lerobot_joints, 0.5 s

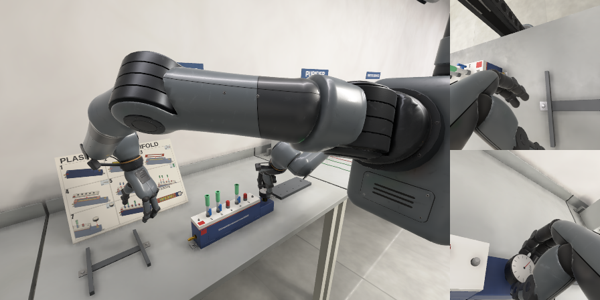R joints 67 29 -90 113 32 -97 120, 476 46 86, 0 0 -100, 95 -31 0, 38, tips 16 20 123, 26 76 125, 6 74 125, -14 43 57. L joints 80 86 -110 65 -53 73 22, 526 515 134, 37 24 -90, 67 60 44, 72, tips 17 -2 124, 28 -91 125, 6 -91 125, -13 -41 67. Torso joints 727. Base. Camera -87 522 491, 84 -44 -30, -47 -88 -2
{"right_j1.pos": 66.9, "right_j2.pos": 29.1, "right_j3.pos": -89.7, "right_j4.pos": 113.2, "right_j5.pos": 32.0, "right_j6.pos": -96.6, "right_j7.pos": 120.4, "right_grip.pos": 39, "right_thumb_x.pos": 15.7, "right_thumb_y.pos": 20.3, "right_thumb_z.pos": 123.4, "right_index_x.pos": 26.2, "right_index_y.pos": 75.8, "right_index_z.pos": 124.9, "right_middle_x.pos": 5.6, "right_middle_y.pos": 73.5, "right_middle_z.pos": 124.6, "right_ring_x.pos": -13.6, "right_ring_y.pos": 43.0, "right_ring_z.pos": 56.6, "left_j1.pos": 79.7, "left_j2.pos": 85.6, "left_j3.pos": -110.2, "left_j4.pos": 64.8, "left_j5.pos": -52.5, "left_j6.pos": 73.1, "left_j7.pos": 22.2, "left_grip.pos": 75, "left_thumb_x.pos": 16.9, "left_thumb_y.pos": -2.2, "left_thumb_z.pos": 123.8, "left_index_x.pos": 27.6, "left_index_y.pos": -90.5, "left_index_z.pos": 124.9, "left_middle_x.pos": 5.6, "left_middle_y.pos": -90.6, "left_middle_z.pos": 124.8, "left_ring_x.pos": -13.1, "left_ring_y.pos": -40.6, "left_ring_z.pos": 66.5, "t1.pos": 726.7, "forward.pos": 0.0, "left.pos": 0.0, "turn_left.pos": 0.0}

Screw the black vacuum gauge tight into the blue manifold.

{"right_j1.pos": 69.7, "right_j2.pos": 38.5, "right_j3.pos": -94.1, "right_j4.pos": 118.5, "right_j5.pos": 26.9, "right_j6.pos": -76.3, "right_j7.pos": 100.4, "right_grip.pos": 49, "right_thumb_x.pos": 16.0, "right_thumb_y.pos": 14.2, "right_thumb_z.pos": 123.6, "right_index_x.pos": 26.8, "right_index_y.pos": 81.8, "right_index_z.pos": 124.9, "right_middle_x.pos": 5.6, "right_middle_y.pos": 79.9, "right_middle_z.pos": 125.0, "right_ring_x.pos": -13.5, "right_ring_y.pos": 42.5, "right_ring_z.pos": 57.6, "left_j1.pos": 79.8, "left_j2.pos": 85.7, "left_j3.pos": -110.2, "left_j4.pos": 65.1, "left_j5.pos": -52.7, "left_j6.pos": 73.0, "left_j7.pos": 22.5, "left_grip.pos": 75, "left_thumb_x.pos": 17.0, "left_thumb_y.pos": -2.3, "left_thumb_z.pos": 123.8, "left_index_x.pos": 27.7, "left_index_y.pos": -90.7, "left_index_z.pos": 124.9, "left_middle_x.pos": 5.6, "left_middle_y.pos": -90.8, "left_middle_z.pos": 124.8, "left_ring_x.pos": -13.3, "left_ring_y.pos": -40.6, "left_ring_z.pos": 66.6, "t1.pos": 727.7, "forward.pos": 0.1, "left.pos": 0.0, "turn_left.pos": 0.1}
